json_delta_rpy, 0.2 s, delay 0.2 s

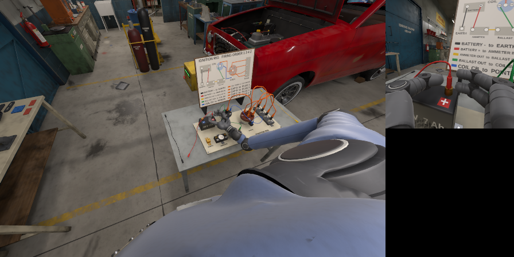R 720 -499 966, 98 19 0, 19 -98 1, 23, tips 0 -24 158, 15 22 160, -15 22 160. Base. Camera 122 -42 1722, 56 -26 -79, -43 -90 0

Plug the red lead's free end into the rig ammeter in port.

{"arm": {"position": {"x": -27.5, "y": 20.5, "z": 6.1}, "rotation": {"roll": -0.1, "pitch": 4.5, "yaw": -4.9}}}
